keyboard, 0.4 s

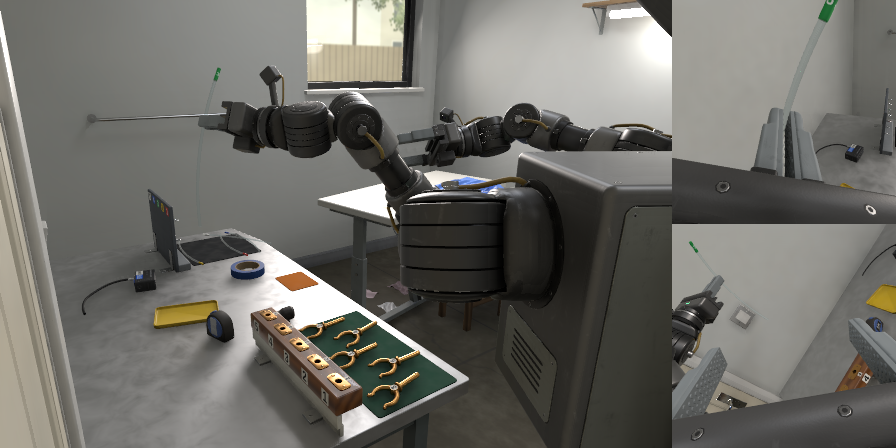R 139 163 1033, -98 14 -11, -1 58 82, 110. L -229 85 865, -88 0 47, 44 37 82, 4. Base. Camera 641, 0 30 95, 100 0 0

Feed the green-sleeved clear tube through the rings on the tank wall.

L> x4 B 6 0 -1.1
